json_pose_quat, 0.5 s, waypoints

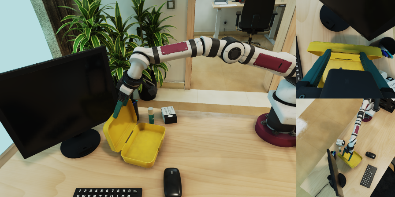R 642 158 943, 45 -6 -89, -12 -99 0, 70. Camera 372 705 1377, 22 -80 -55, -97 -22 -8
{"arm": {"position": [0.642, 0.158, 0.943], "rotation": [0.014, 0.971, -0.060, 0.233], "gripper": 0.070}}

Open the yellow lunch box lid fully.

{"arm": {"position": [0.642, 0.159, 0.942], "rotation": [0.013, 0.971, -0.059, 0.232], "gripper": 0.080}}
